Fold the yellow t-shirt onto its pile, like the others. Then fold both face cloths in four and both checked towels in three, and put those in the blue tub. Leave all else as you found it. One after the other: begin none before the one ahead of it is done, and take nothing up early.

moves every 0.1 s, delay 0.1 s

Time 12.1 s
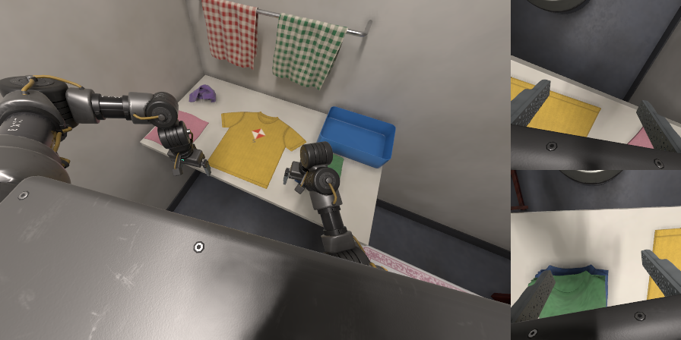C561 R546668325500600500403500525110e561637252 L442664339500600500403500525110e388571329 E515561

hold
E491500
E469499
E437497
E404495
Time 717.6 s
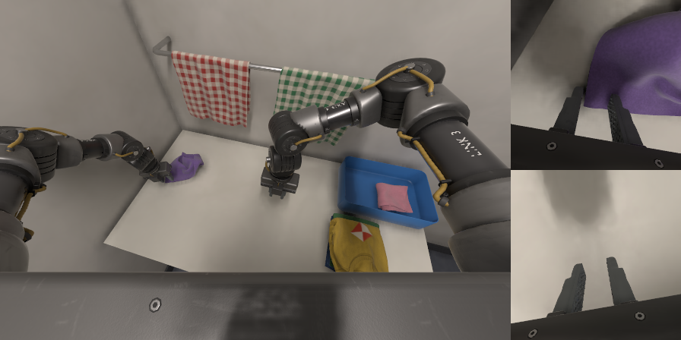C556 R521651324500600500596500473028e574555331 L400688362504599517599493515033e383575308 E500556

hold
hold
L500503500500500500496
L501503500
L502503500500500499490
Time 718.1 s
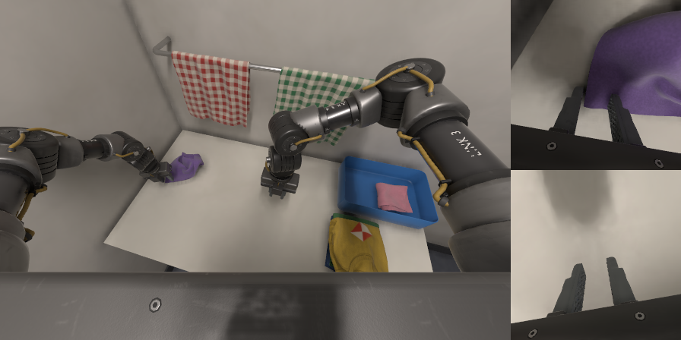C556 R521651324500600500596500473028e574555331 L400688362504598517599493515033e383576309 E500556

L503503500
L502503500500500499496
L503503500500500499500
L503503500500500499495
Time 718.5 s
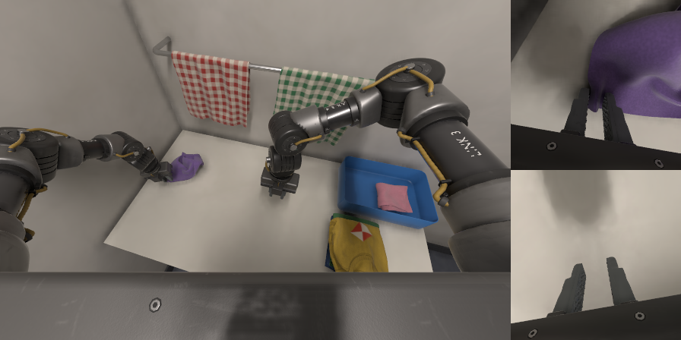C556 R521651324500600500596500473028e574555331 L401688362506598517599492515019e382576308 E500556

L503503500500500499500
L504503500500500498493
L506503500500500497493
L504504499
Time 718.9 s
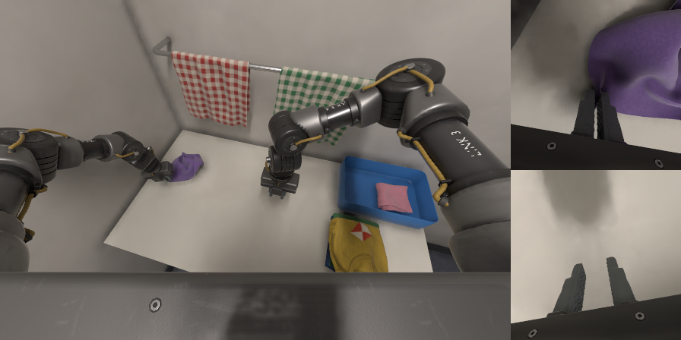C556 R521651324500600500596500473028e574555331 L403688362509598517598489515006e382576308 E500556

L503503499
hold
L501503500500500500490
hold
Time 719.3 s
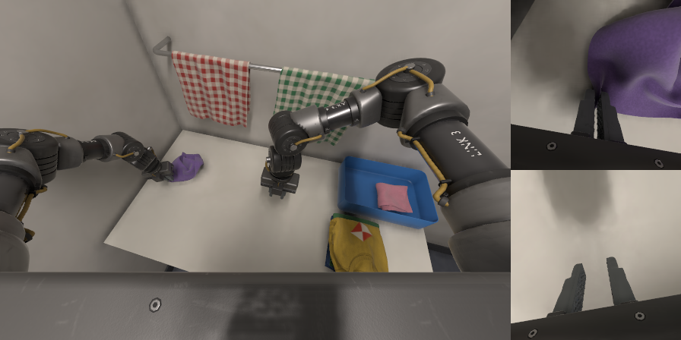C556 R521651324500600500596500473028e574555331 L404688362509598518598488515006e382576308 E500556

hold
hold
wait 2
L503497500499501501500
L507491500499502502500
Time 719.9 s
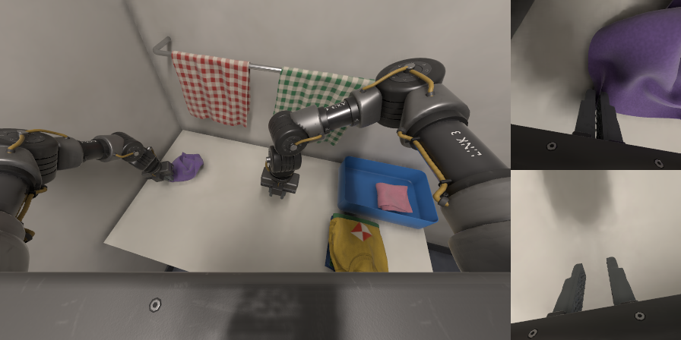C556 R521651324500600500596500473028e574555331 L404688362509598517598488515004e382576308 E500556

L511483501498503504500
L514475502498503505500
L516469503499504505500
L518467502499505504500
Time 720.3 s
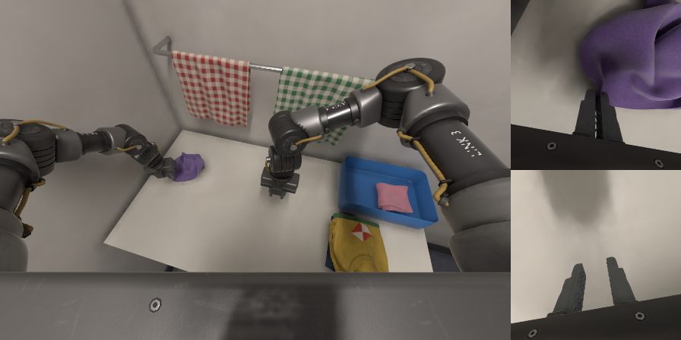C556 R521651324500600500596500473028e575555331 L409679363505599515599494511004e384569311 E500556

L518466502499506503500
L518467502500506503500
L519467502500506503500
L520467501499506504500
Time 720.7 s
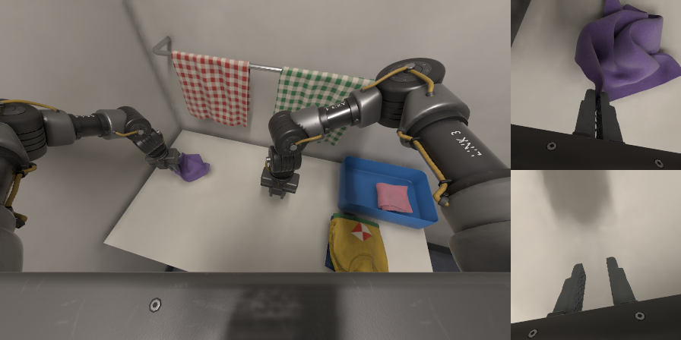C556 R521651324500600500596500473028e575555331 L417665364501599515600498503004e385559314 E500556

L520466500500505504500e511474509
L519467498500505503500
L520468496499505502500
L519469494499504502500
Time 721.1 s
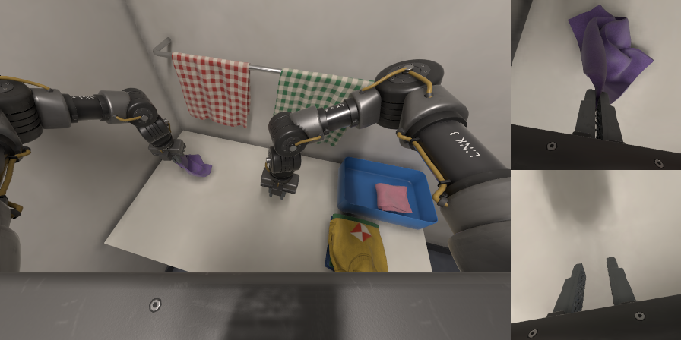C556 R521652324500600500596500473028e574556331 L425651364498599515600503495004e389550317 E500556

L519468493499504501500
L520468491498504500500
L521468490498504500500
L521468490499504501500
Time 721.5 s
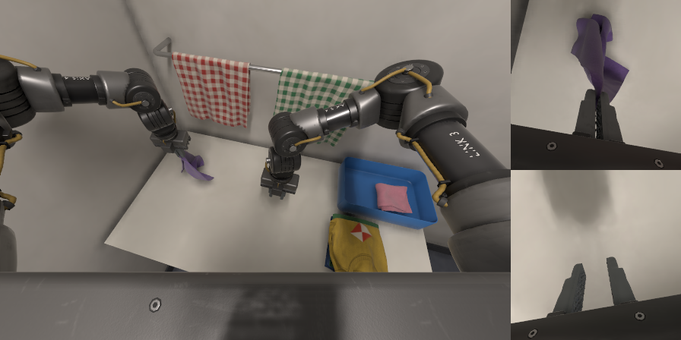C556 R521652324500600500596500473028e574555331 L434637360498599514599504489004e392541318 E500556

L522469489499503501500
L522470488498503500500e513475502
L522472488498504500500e515470501
L523472488499504501500e517471501
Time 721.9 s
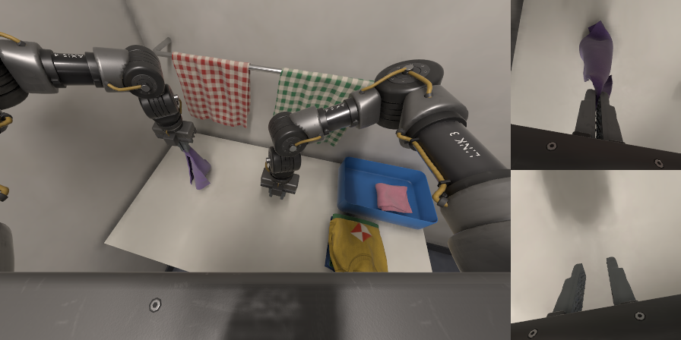C556 R521651324500600500596500473028e575555331 L443623355498599512599504484004e397530319 E500556

L524474487499504500500e516477501
L525476486498503500500e515480501
L525478485498503499500e518476500
L526479484498503499500e519475499
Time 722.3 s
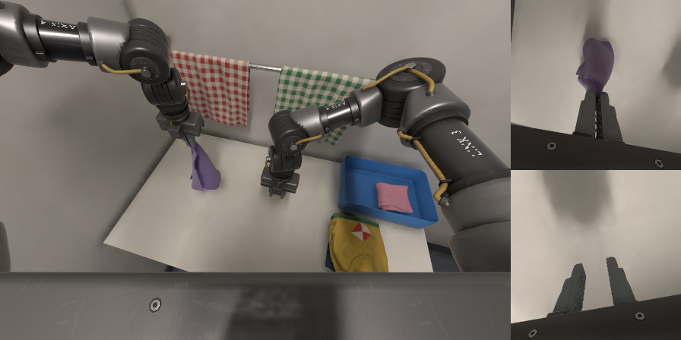C556 R521651324500600500596500473028e574554331 L454612350498599511598504480004e404519320 E500556

L528480483498503499500e518480499
L528481482498503499500e517484499
L526483483498503499500
L524486484498502499500
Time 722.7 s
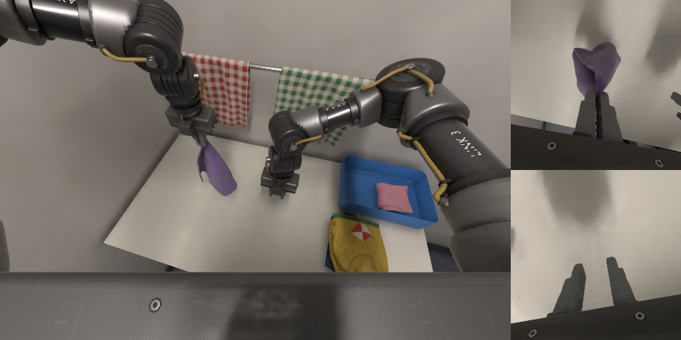C556 R521651324500600500596500473028e574555331 L465603342500600508597502476004e412512319 E500556

L518490487498502499500
L513493491
L507496495
hold
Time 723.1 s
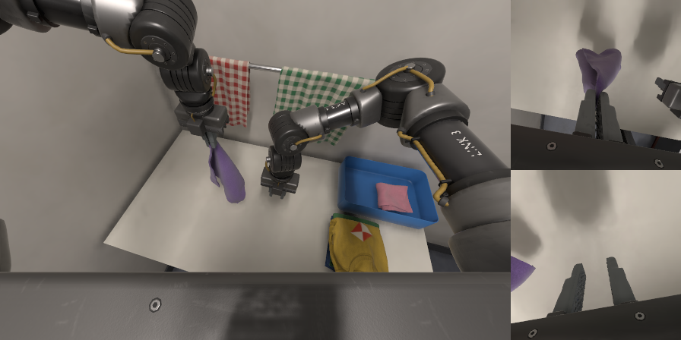C556 R521651324500600500596500473028e574555331 L473599337501600506596501474004e416509319 E500556

hold
L500500500500501499500
hold
hold
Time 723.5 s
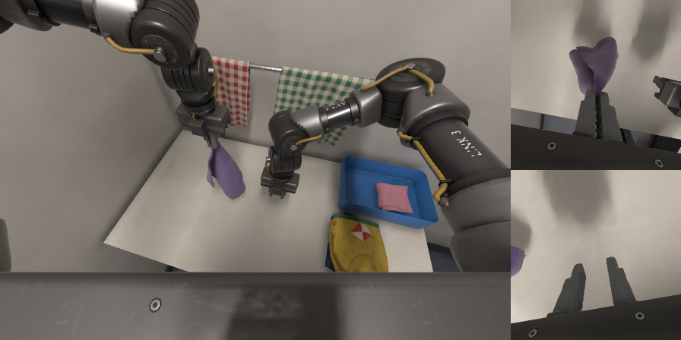C556 R521651324500600500596500473028e574555331 L473599337502600506596500473004e416510319 E500556

hold
hold
hold
hold
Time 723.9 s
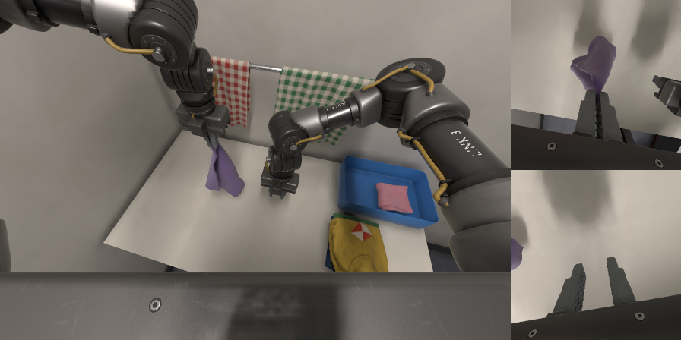C556 R521651324500600500596500473028e574555331 L473599337502600506596500473004e416510319 E500556

hold
hold
hold
hold
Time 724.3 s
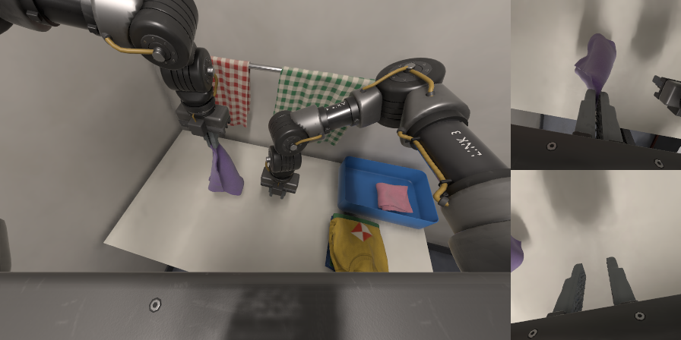C556 R521651324500600500596500473028e574555331 L473599337502600506596500473004e416510319 E500556

hold
hold
hold
hold
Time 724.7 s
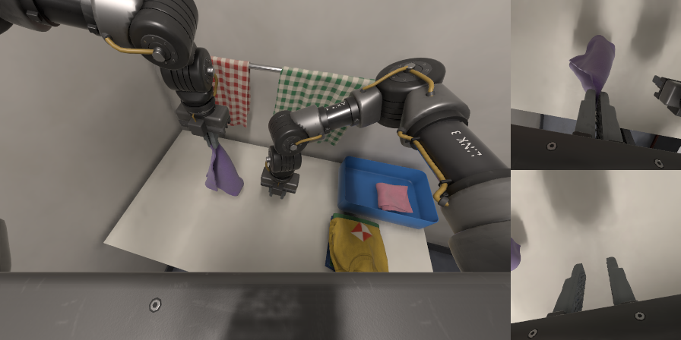C556 R521651324500600500596500473028e574555331 L473599337502600506596500473004e416510319 E500556

hold
hold
hold
hold
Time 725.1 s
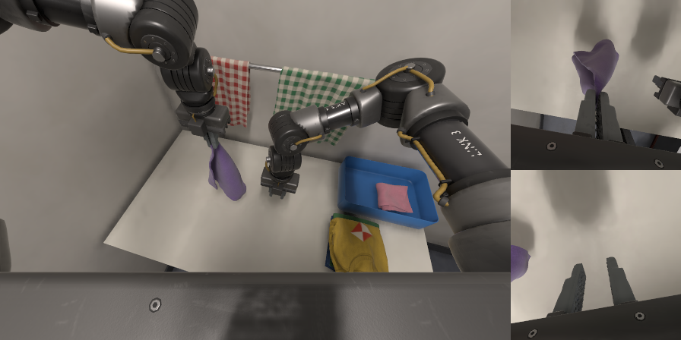C556 R521651324500600500596500473028e574555331 L473599337502600506596500473004e416510319 E500556

hold
hold
hold
hold
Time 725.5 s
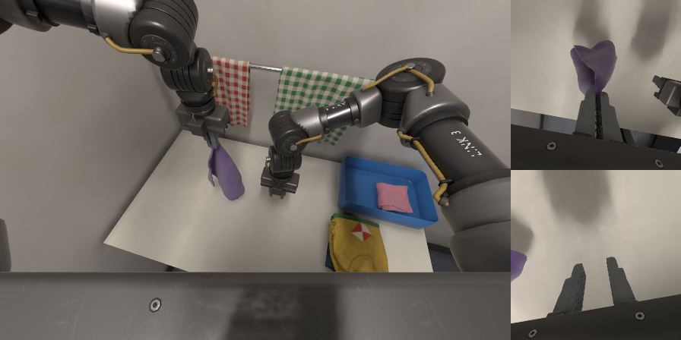C556 R521651324500600500596500473028e574555331 L473599337502600506596500473004e416510319 E500556

hold
hold
hold
hold
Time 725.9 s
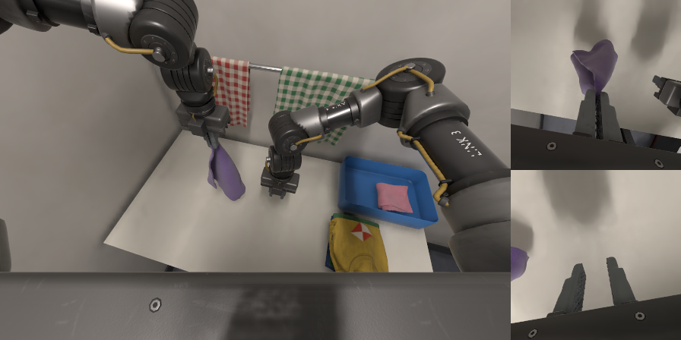C556 R521651324500600500596500473028e574555331 L473599337502600506596500473004e416510319 E500556

R502500499 L502500499500497500500
R505500498 L505500498500494500500
R509500497500501500500 L508500497500491500500
R511500497 L510500496499488499500
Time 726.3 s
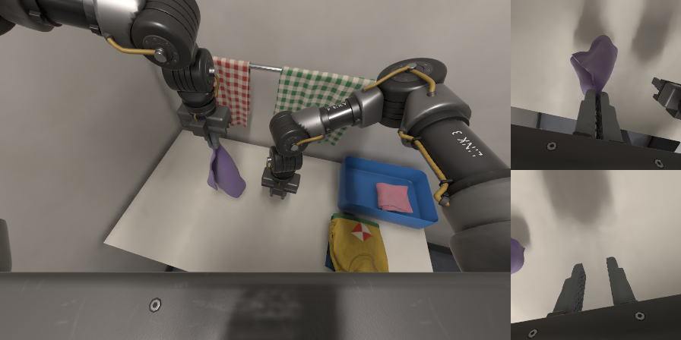C556 R523651324500600500596500473028e577555331 L474599337501600506598500479004e418510320 E500556

R513500497499502500500 L512500495499486499500
R513500496 L513500495499484499500
R513500496500502500500 L513500495499483499500
R513500496 L512500494499483500500
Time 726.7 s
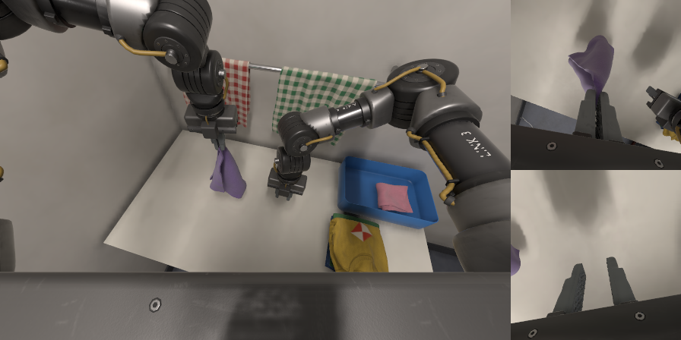C556 R528651322500600499596500471028e582555330 L479599335502600505600498501004e422511321 E500556

R513500496500501500500 L512500494499483500500e513498501
R513500496500502500500 L512500494499483499500e514493499
R513500496500502500500 L512500495500483499500e514491498
R513500496500502500500 L512500495500483499500e513495499
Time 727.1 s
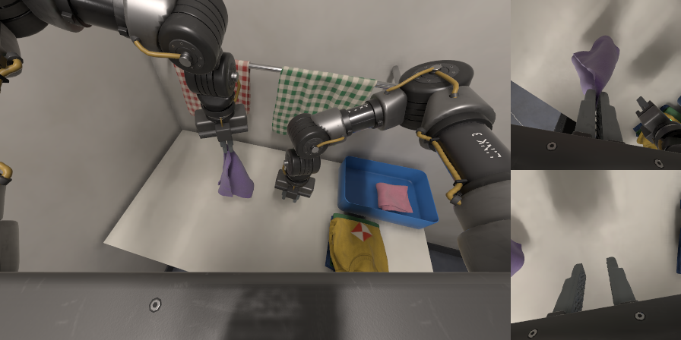C556 R534651321500600500595500468028e588555329 L485600333501600504596498527004e428509321 E500556

R512500496 L512500495499483499500e512500500
R511499497500501500500 L512500495499483499500
R511500497500502500500 L512500495499483499500
R511500497 L511500495499483500500
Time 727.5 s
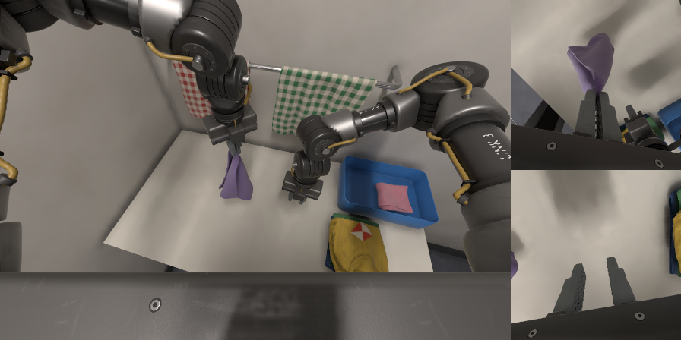C556 R539651319500600500594500466028e593555328 L490600331501600504587497550004e432509322 E500556

R512500496500501500500 L512501495499483500500
R512500496500502500500 L513501494499484500500
R513500496 L514501494499483500500
R512500496500502500500 L514501494500483500500
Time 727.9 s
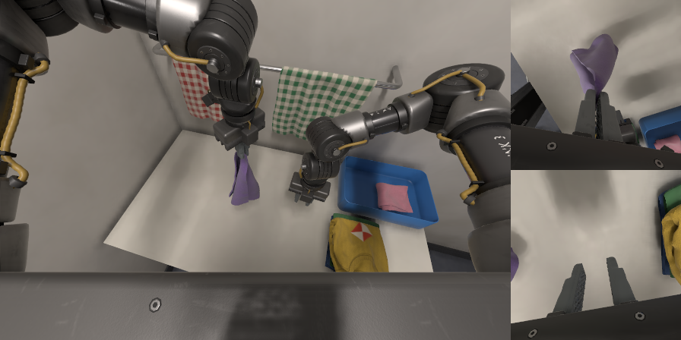C556 R544651318500600500593500464028e598555326 L495600328500600502572498570004e438510323 E500556

R512500497 L514501494500483500500
R512500496500502500500e511497496 L514501494499484500500
R512500496 L513502495499483500500e515497498
R511499497500501500500 L513503495499483500500e515491495
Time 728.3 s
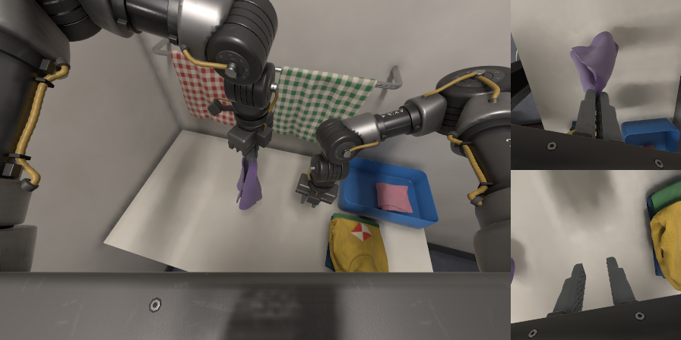C556 R549651316500600500592500461028e603554324 L502601326500600501552499586004e445511323 E500556

R511499498500502500500 L512503495500483499500
R509500498 L510502495500483499500
R507500498500502500500 L507503495499483500500
R505500498 L505504497499484500500
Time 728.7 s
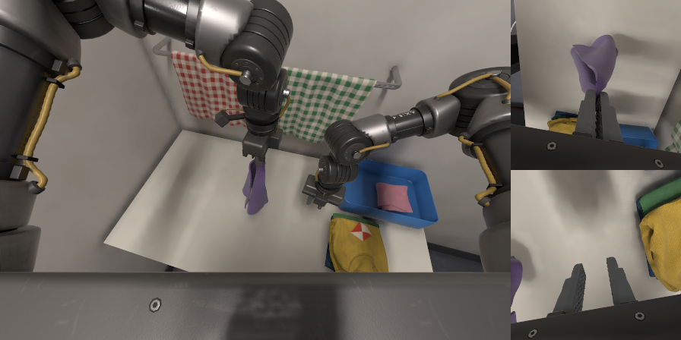C556 R553651315499600500591501459028e607554323 L506602324500600501528499596004e449511322 E500556

R503500499499502499500 L502506497499486500500
R501500499499503499500 L499508497500488500500
R500500500500504500500 L491516499500491500500
R500500500501504500500 L484524501500494500500
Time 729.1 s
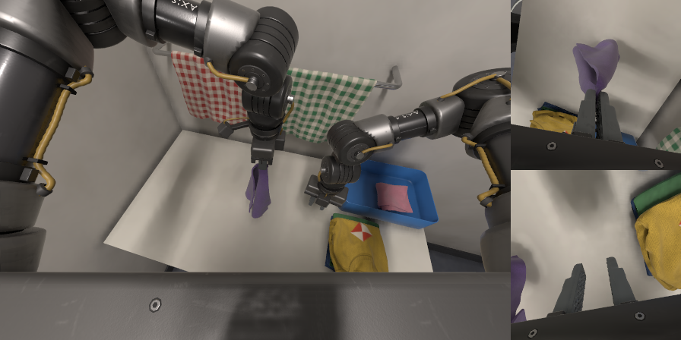C556 R555651315500600499590500456028e608554322 L507605323500600500509500600004e449516324 E500556

R500500500500504500500 L479529502500496500500
R499500500500504500500 L477531502500497500500e483519508
R499500500500504500500 L477530502e481518507
R498500500500503500500 L479527502500499500500e482518506
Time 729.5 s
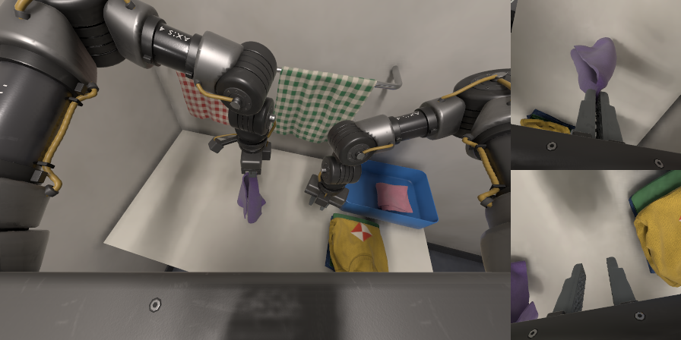C556 R555651315500600500587500450028e608554322 L498618323500600500503500600004e442524327 E500556

R496499501500503500500 L479525502500499500500e482518505
R494499501500502500500 L478524502
R493500502500502500500 L477524502
R491500503500502500500 L477524503
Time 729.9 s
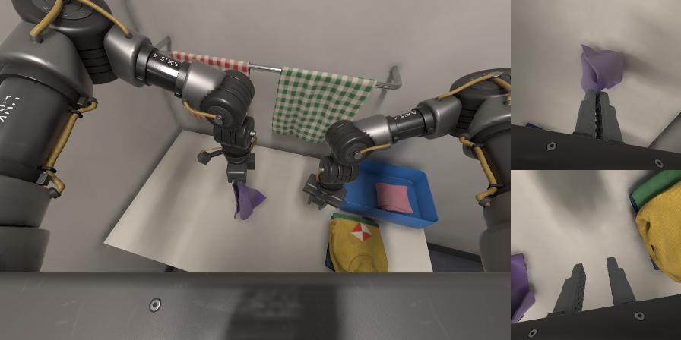C556 R553651315500600500585500447028e606555323 L488630324500600500502500600004e434533329 E500556

R489500503500502500500 L477523503
R489500502500502500500 L477523502
R488500503500502500500 L477524502
R488500503500503500503 L477523502
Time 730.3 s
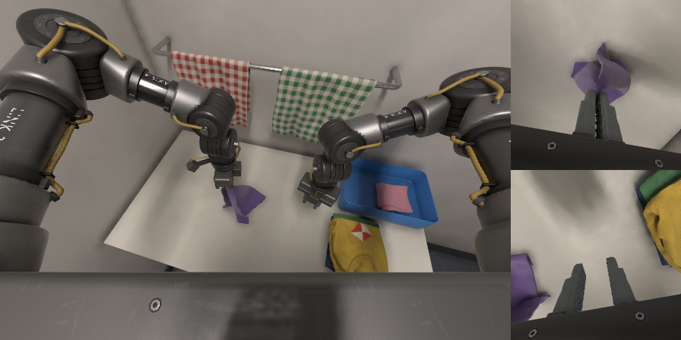C556 R548651317500600500583500444028e601555325 L478640325500600500503500600004e425541330 E500556

R487500503 L477524502e483516498
R487500504500502500500 L477523503e482514498
R485500505500503500500 L476523502
R483501505500503500500 L477524503
